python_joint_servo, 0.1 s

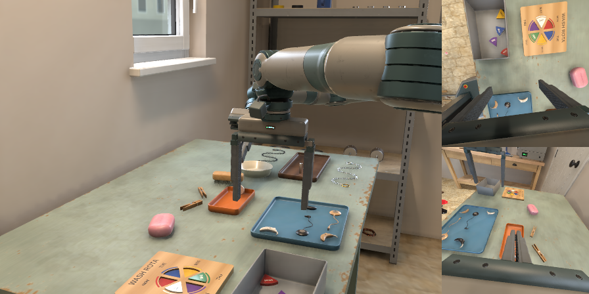R joints 74 40 -76 93 -70 48 -41, 680 -35 920, 13 81 -58, 99 -16 0, 4. L joints 105 51 -104 111 -82 85 -38, 565 284 929, 0 0 -100, 99 -12 0, 128. Torso joints 630. Camera 494 1152 1260, 19 -95 -25, -98 -20 1
right.servo_j([1.290, 0.690, -1.331, 1.626, -1.215, 0.832, -0.717])
right.gripper.move(0.004)
left.servo_j([1.841, 0.890, -1.818, 1.935, -1.431, 1.476, -0.668])
left.gripper.move(0.128)
torso.move(0.630)

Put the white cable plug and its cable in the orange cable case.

right.servo_j([1.268, 0.620, -1.358, 1.588, -1.264, 0.786, -0.697])
right.gripper.move(0.000)
